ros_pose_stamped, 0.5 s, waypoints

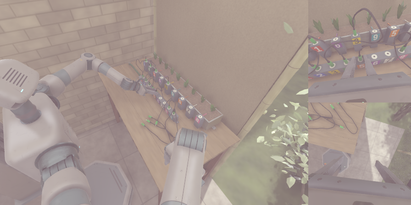R 407 -445 260, 0 0 -100, 0 -100 0, 128. L 740 167 67, 79 -16 -59, -20 -98 0, 31. Base. Camera 219 -554 885, 40 56 -73, 81 -59 -1
right_pose: {position: {x: 0.4069, y: -0.4451, z: 0.2601}, orientation: {x: -1.000, y: 0.000, z: 0.001, w: 0.001}}
right_gripper: {position: 0.1280}
left_pose: {position: {x: 0.7398, y: 0.1668, z: 0.0671}, orientation: {x: 0.886, y: -0.090, z: 0.452, w: 0.046}}
left_gripper: {position: 0.0308}
base: {forward: 0.0000, left: 0.0000, turn_left: 0.000}

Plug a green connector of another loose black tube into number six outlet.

right_pose: {position: {x: 0.4065, y: -0.4450, z: 0.2599}, orientation: {x: -1.000, y: -0.001, z: 0.001, w: 0.001}}
left_pose: {position: {x: 0.6593, y: 0.1328, z: 0.1342}, orientation: {x: 0.902, y: -0.162, z: 0.400, w: -0.031}}
base: {forward: 0.0001, left: 0.0000, turn_left: 0.000}
